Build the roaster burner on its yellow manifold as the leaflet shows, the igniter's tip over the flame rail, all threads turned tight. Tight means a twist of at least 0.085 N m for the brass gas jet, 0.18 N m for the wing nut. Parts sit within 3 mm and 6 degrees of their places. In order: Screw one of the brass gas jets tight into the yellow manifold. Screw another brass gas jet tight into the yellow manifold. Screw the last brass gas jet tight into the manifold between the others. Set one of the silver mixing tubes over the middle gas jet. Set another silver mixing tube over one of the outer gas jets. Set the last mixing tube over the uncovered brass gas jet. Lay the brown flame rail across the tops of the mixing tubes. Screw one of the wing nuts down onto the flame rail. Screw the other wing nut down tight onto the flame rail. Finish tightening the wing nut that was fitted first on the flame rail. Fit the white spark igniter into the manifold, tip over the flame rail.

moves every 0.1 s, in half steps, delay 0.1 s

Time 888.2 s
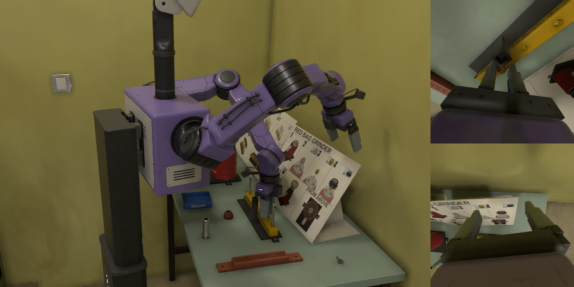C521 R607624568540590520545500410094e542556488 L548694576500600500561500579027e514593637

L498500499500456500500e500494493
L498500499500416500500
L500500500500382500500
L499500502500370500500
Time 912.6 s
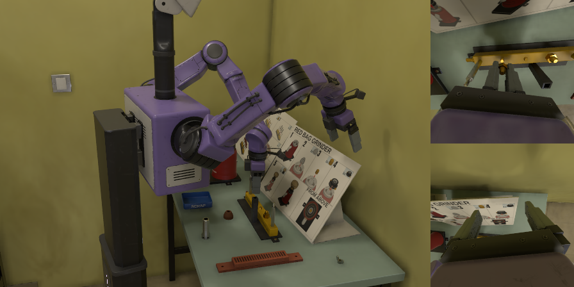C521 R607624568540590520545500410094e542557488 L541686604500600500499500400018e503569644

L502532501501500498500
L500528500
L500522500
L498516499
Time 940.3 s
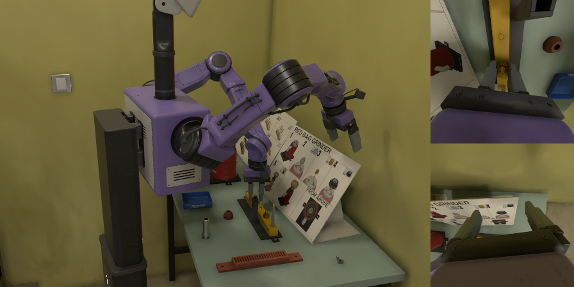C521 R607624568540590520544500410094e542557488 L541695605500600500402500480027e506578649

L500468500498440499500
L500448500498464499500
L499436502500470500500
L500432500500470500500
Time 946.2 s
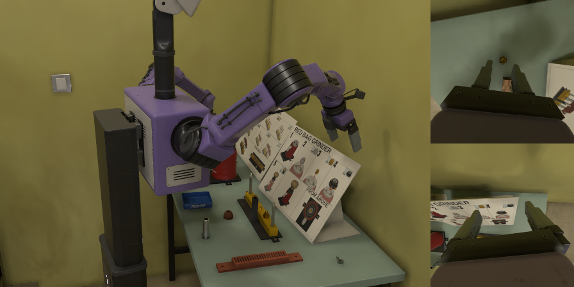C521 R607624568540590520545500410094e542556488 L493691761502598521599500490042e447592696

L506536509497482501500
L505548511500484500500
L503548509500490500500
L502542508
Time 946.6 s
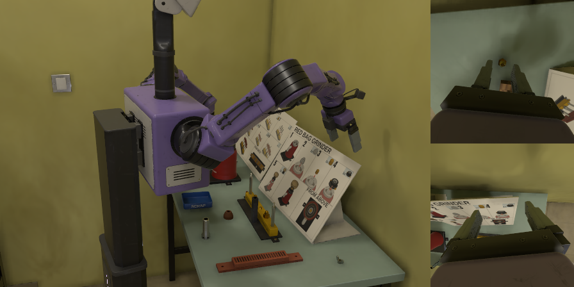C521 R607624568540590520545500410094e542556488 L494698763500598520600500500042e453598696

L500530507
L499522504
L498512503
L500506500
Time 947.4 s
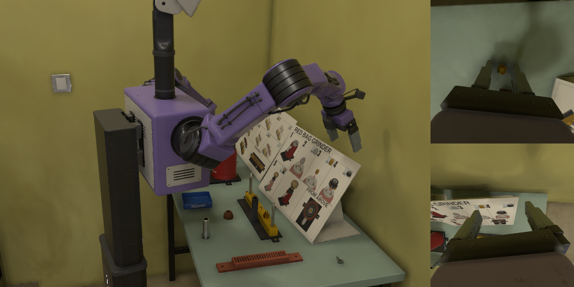C521 R607624568540590520545500410094e542556488 L494703764500598520600500501042e455602696

L500500500500500500460
L500500500500500500469
hold
L500496500
L501480498501504498500
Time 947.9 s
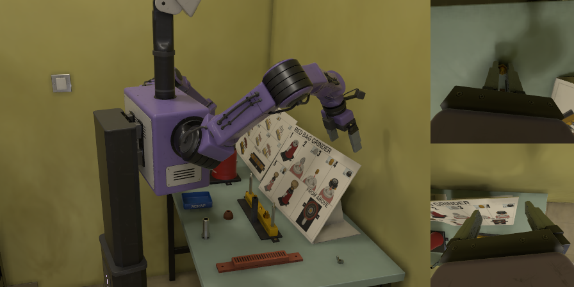C521 R607624568540590520545500410094e542556488 L494703764500598520600500501018e455602696

L506458495502508497500
L523436480503518492500e463444497
L541426460505528489500e456434494
L563426439506536487500e460434492
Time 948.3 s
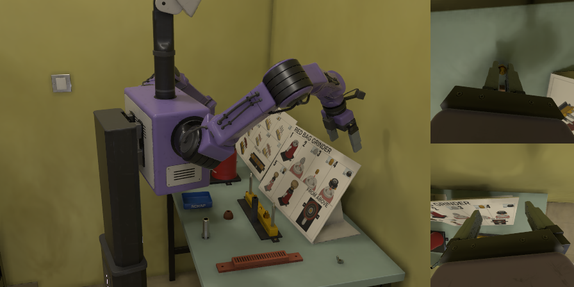C521 R607624568540590519545500410094e542557488 L496696762504598522600497494018e450594696

L579432423509540487500e466438489
L588440413508540488500e480444487
L593446409510540490500e496448485
L592450408508538491500
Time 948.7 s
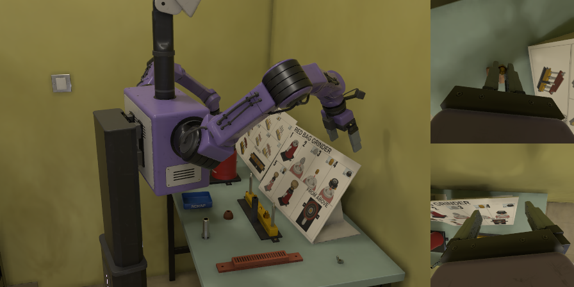C521 R607624568540590519544500410094e542557488 L509685749516596524596491472018e446584694

L590452406509536494500
L588452405509534497500
L588454403508532498500
L586454401507530500500
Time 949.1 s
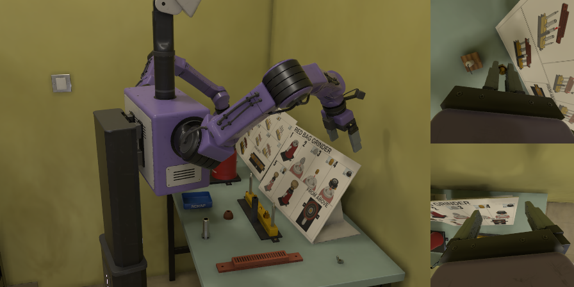C521 R607624568540590519544500410094e542557488 L525677734525593526587490452018e450576690

L585456400508528503500e552456470
L581456398507528504500e556458468
L578458396505528506500e558460464
L573462392504526505500
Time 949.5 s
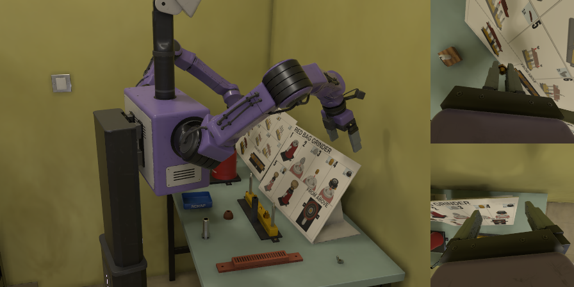C521 R607624568540590519544500410094e542556488 L539669717527593526578494437018e459569685

L571464389504526505500
L564470384503526502500
L559476378502526501500
L548486373502524497500
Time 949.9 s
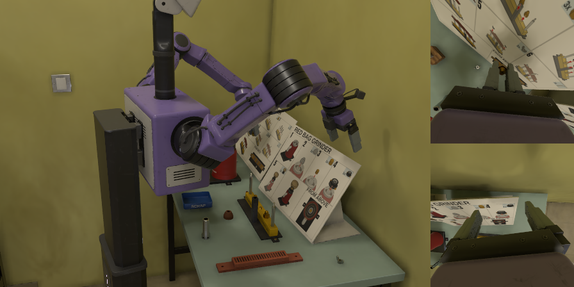C521 R607624568540590519544500410094e542556488 L551663698529593524567498426018e467564679

L538494369502524494500e537474460
L528504367502524489500e535472456
L517512364499524487500e533474455
L507520365500522486500e534476453
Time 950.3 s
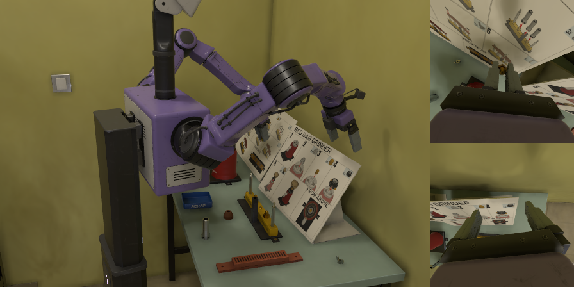C521 R607624568540590519544500410094e542557488 L557663675535591521556497417018e473559671

L497526365500520486500e538480451
L492530366499518487500e541488453
L486534367498516489500
L483534368497516493500
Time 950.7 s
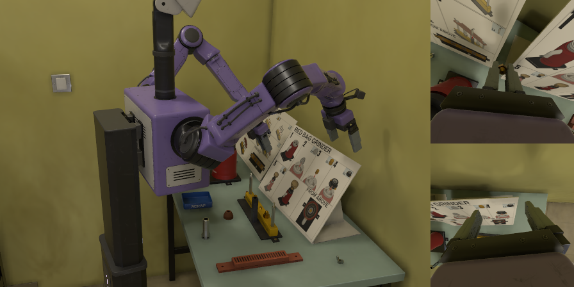C521 R607624568540590519544500410094e542557488 L557667653544588516546493411018e480557663

L481534368499516497500
L479532367499516502500
L476532368500514507500
L476530368499514512500e557514434
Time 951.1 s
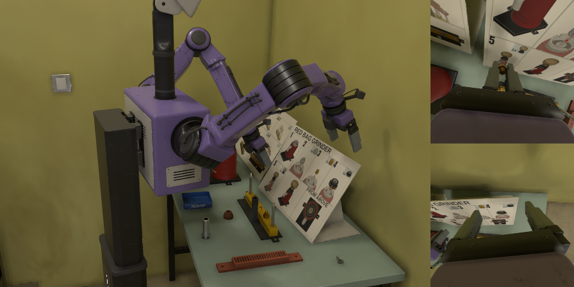C521 R607624568540590519544500410094e542557488 L553673630547588512537492408018e489559656

L475530367500514517500e555514426
L475530367499514523500e553520425
L473532368498514528500
L476532382497512529500
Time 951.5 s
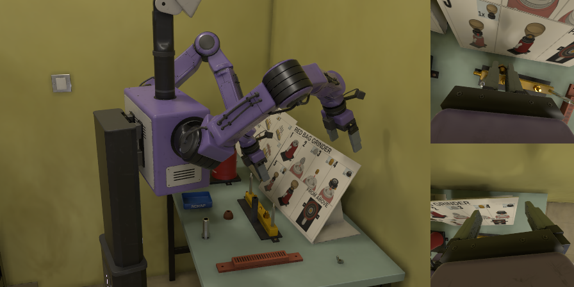C521 R607624568540590519544500410094e542557488 L549678608538592509531496405018e498563644

L478530401495512528500
L484528431496510524500
L488522458497508519500
L494514481
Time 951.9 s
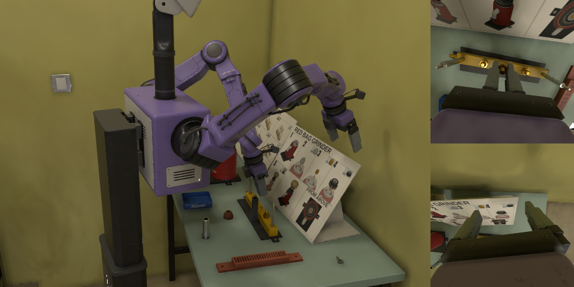C521 R607624568540590520544500410094e542557488 L545683592524597505525499403018e504569639

hold
hold
L500500500
hold
hold
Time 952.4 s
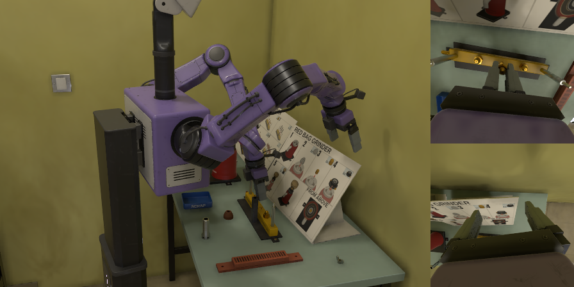C521 R607624568540590520545500410094e542557488 L545685590520598505523500403018e505571639

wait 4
L502510501
L502522501
L502532501502500501500
L502534501
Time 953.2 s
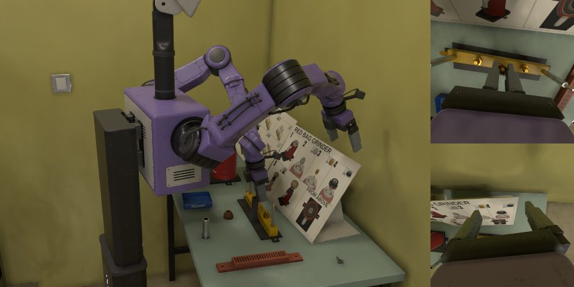C521 R607624568540590520544500410094e542557488 L545688590520598505523500403018e506572638

L502532501
L500526500
L500520500
L498514499
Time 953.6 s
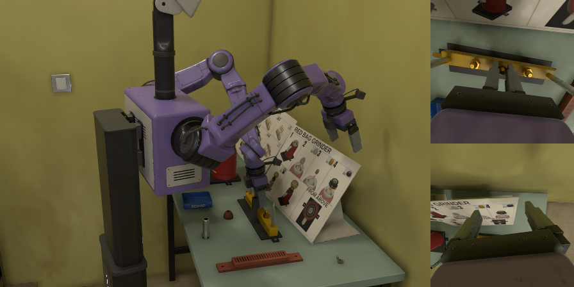C521 R607624568540590520545500410094e542557488 L545692590520598505523501403018e508576636

hold
hold
hold
L500502500500500500510
L500502500500500500509
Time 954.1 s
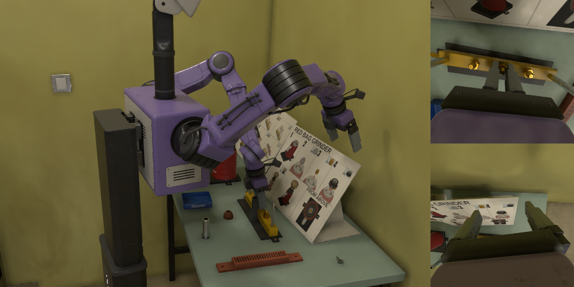C521 R607624568540590520545500410094e542557488 L545693590520598505523500403018e508576636

hold
hold
L499498502498500506500
L497496501495500514500
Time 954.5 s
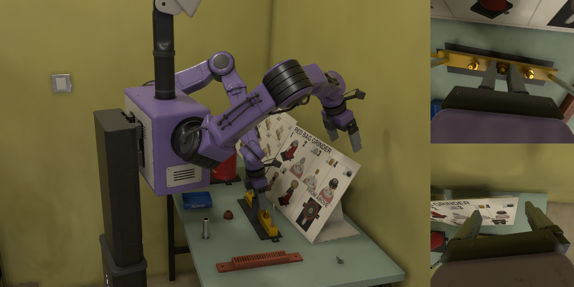C521 R607624568540590520545500410094e542557488 L545693590520598505523500403027e509576636

L497496501493500522500
L496496499492500526500
L496500499493500524500
L497500498495500521500
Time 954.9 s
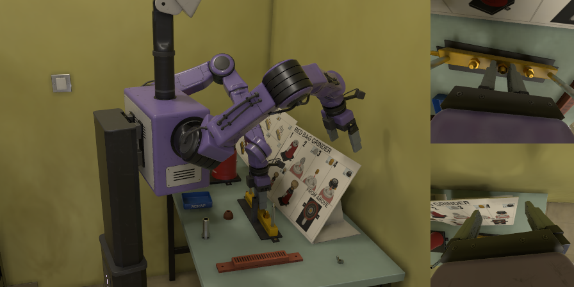C521 R607624568540590520545500410094e542557488 L545693590506600501524500403027e509580642

L498502499497500515500
L498504499
hold
hold
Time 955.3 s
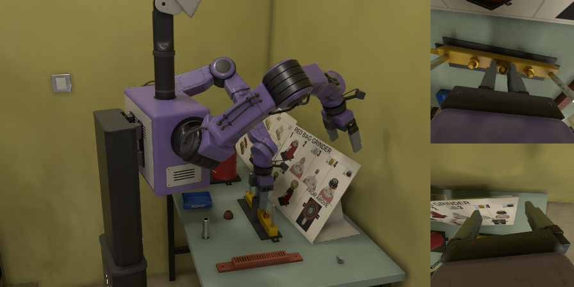C521 R607624568540590520545500410094e542557488 L545693590499600500524500403027e510583643

hold
hold
L500500500500500500473
hold
hold
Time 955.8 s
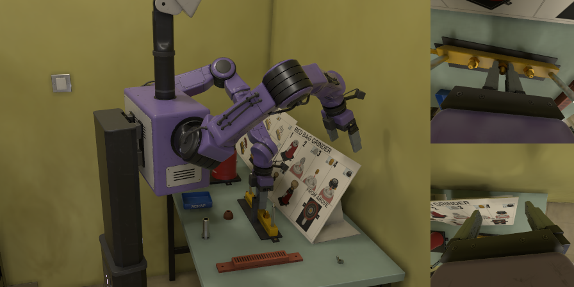C521 R607624568540590520545500410094e542557488 L544693590499600500524500403018e510583643

hold
L500500500500524500500e501496496
L500500500500568500500
L500500500500608500500
L500500500500630500500
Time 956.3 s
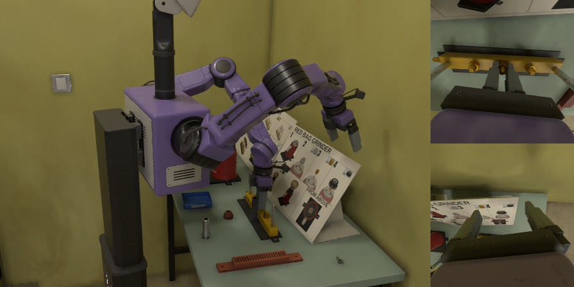C521 R607624568540590520545500410094e542556488 L544693590499600500493500400018e510583643

L500500500500636500500
L500500500500636500500e499504504
L500500500500636500500
L500500500500638500500
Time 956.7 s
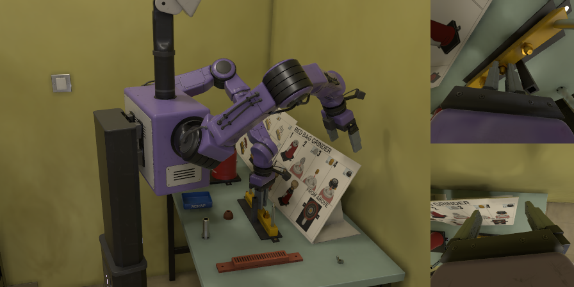C521 R607624568540590520545500410094e542557488 L544694590500600500424500435018e510584644

L500500500500638500500
L500500500500638500500e499502504
L500500500499636502500
L500500500499636502500
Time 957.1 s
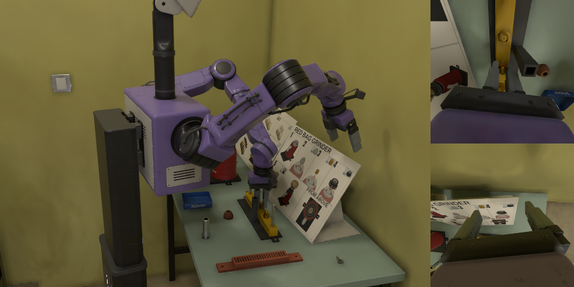C521 R607624568540590520545500410094e542557488 L545694590500600500401500510018e510585644

L500500500500638500500
L500500500500638500500e499500502
L500500500500638500500
L500498500500636500500
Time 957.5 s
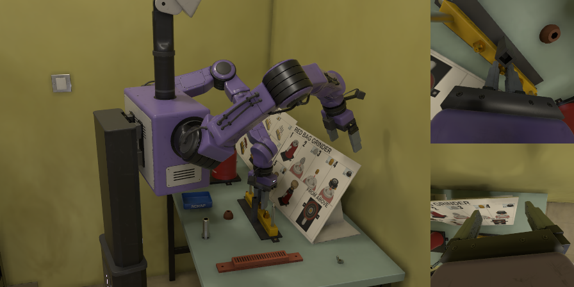C521 R607624568540590520545500410094e542557488 L545694590500600500439500579018e510586645

L500498500500636500500
L499498502500636500500
L499498502500638500500e500500500
L499498502500638500500
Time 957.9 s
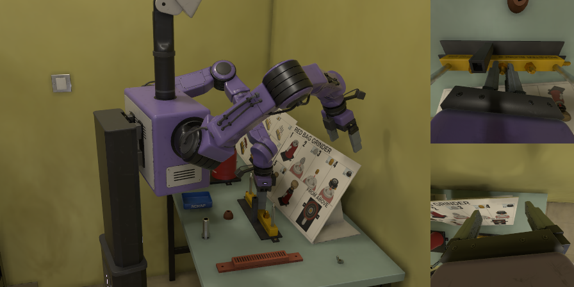C521 R607624568540590520545500410094e542557488 L545694590500600500514500599018e510586646

L499498502502614501500
L499498502502570501500
hold
hold
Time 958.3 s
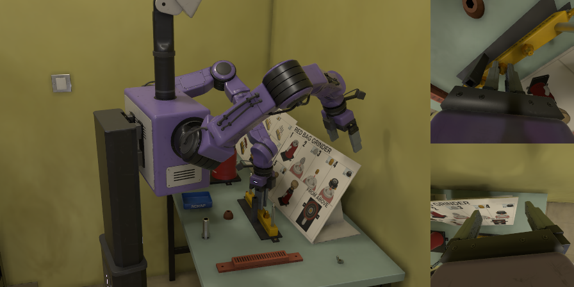C521 R607624568540590520544500410094e542557488 L545694590500600500561500580018e510587646

hold
L499498502500500500500
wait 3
L499498502500500500510
L499498502500500500509
hold
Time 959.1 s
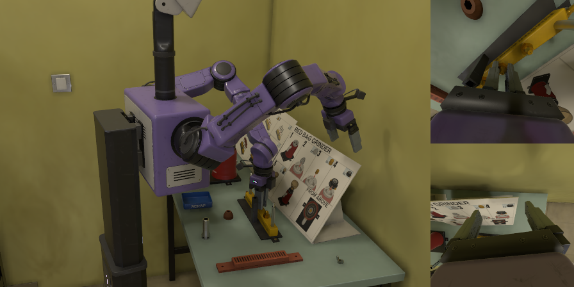C521 R607624568540590520545500410094e542557488 L545694590500600500561500579028e510586646

hold
L500500500500476500500
L501500498500434500500
L500500500500396500500e502496494
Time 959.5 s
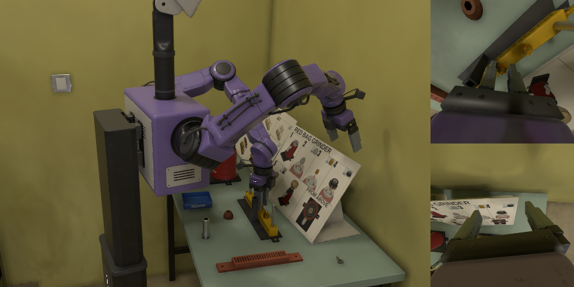C521 R607624568540590520545500410094e542557488 L545693590500600500556500583027e510586646

L500500500500374500500
L499500502500368500500
L498500499500366500500
L500500500500368500500e501498496
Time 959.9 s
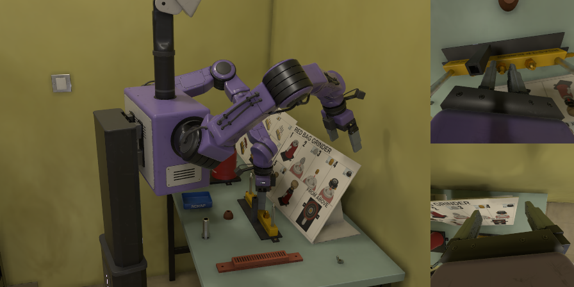C521 R607624568540590520545500410094e542556488 L545694590500600500488500599027e510586646

L500500500500368500500
L500500500500368500500
L498500499500366500500
L500500500500366500500e499496497
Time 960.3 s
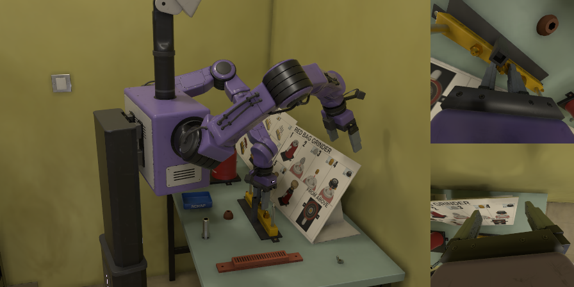C521 R607624568540590520545500410094e542557488 L545694590500600500422500562027e510586645

L500500500500366500500
L500498500500366500500
L500500500500366500500e499492494
L499500502500368500500
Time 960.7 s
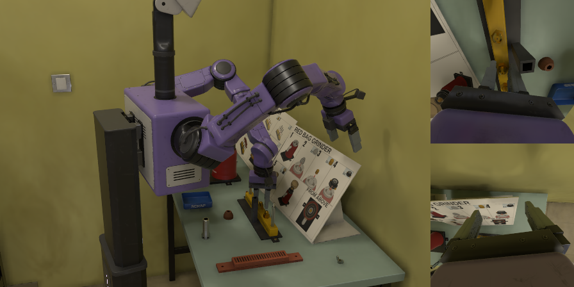C521 R607624568540590520545500410094e542557488 L545694590499600500400499498027e510585645

L499500502500368500500
L500500500501368498500
L500498500501366498500
L500500500501366498500e501494491
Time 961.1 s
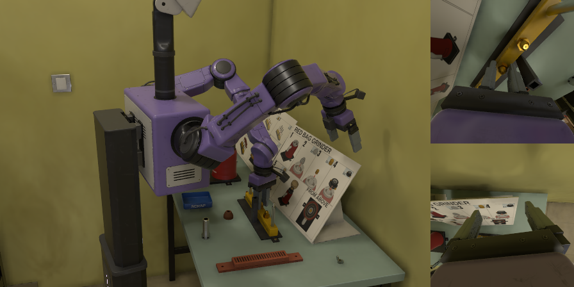C521 R607624568540590520545500410094e542557488 L545694590500600500438500422027e510584644

L500500500500366500500
L498500499500368500500e500490490
L498500499500368500500
L500500500500368500500
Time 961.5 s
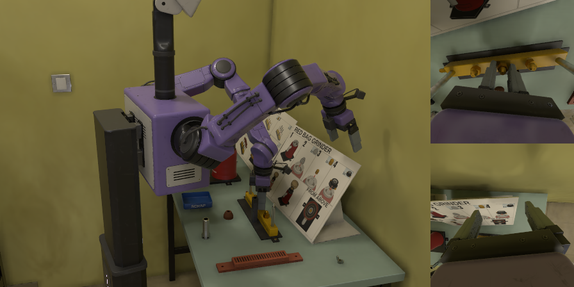C521 R607624568540590520545500410094e542557488 L545694590500600500511500401027e510583642

L500500500500366500500e500490490
L500498500500366500500
L499498502500366500500
L500500500500382500500
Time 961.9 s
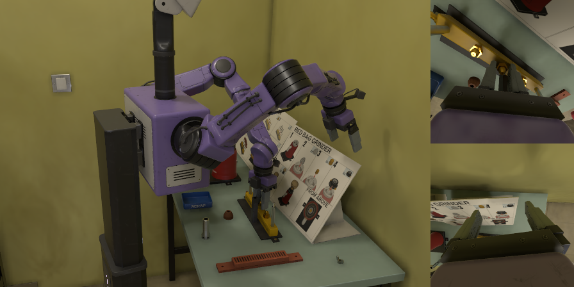C521 R607624568540590520544500410094e542556488 L545693590500600500578500438027e510581641

L500502500500408500500e500492486
L500504500500442500500
L500502500500470500500
hold
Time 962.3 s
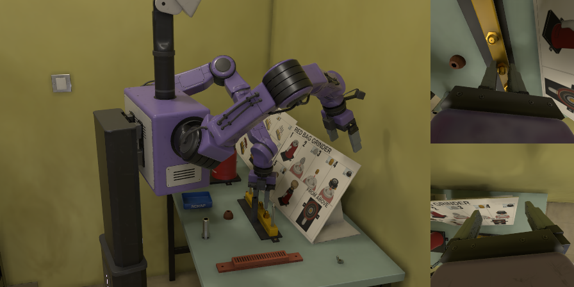C521 R607624568540590520545500410094e542557488 L545694590500600500599500485027e510580639

hold
hold
L499500502500502500473
hold
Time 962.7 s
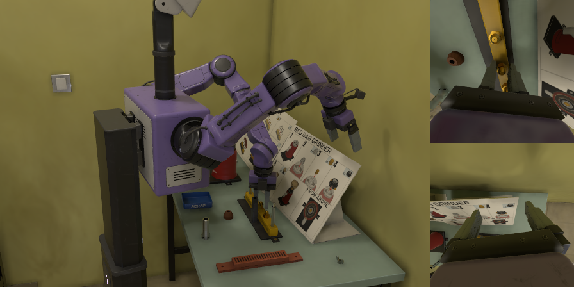C521 R607624568540590520545500410094e542557488 L545694590500600500599500487025e510580639

L500500500500500500500
hold
L500500500500506500500
L500500500500544500500
L500500500500588500500
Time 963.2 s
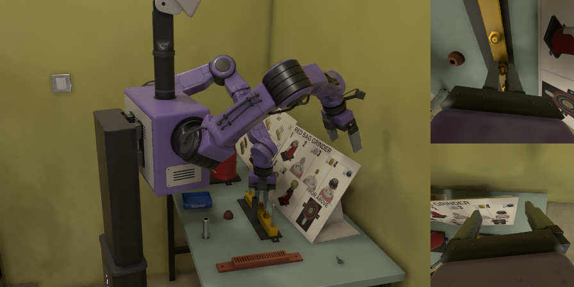C521 R607624568540590520545500410094e542557488 L545694590500600500599500485018e510580639

L500500500500622500500
L500500500500634500500
L500500500500636500500
L500500500500636500500e500506507
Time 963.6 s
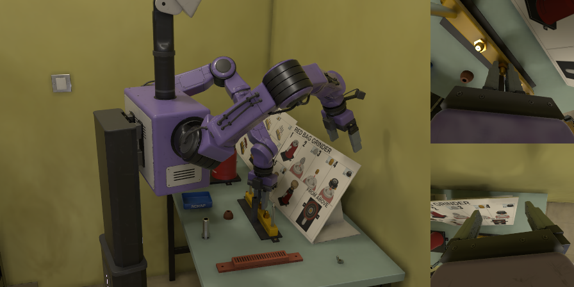C521 R607624568540590520545500410094e542557488 L545694590500600500568500426018e510583642

L500500500500638500500
L499500502500638500500
L499500502500638500500
L499500502500636500500e500506507
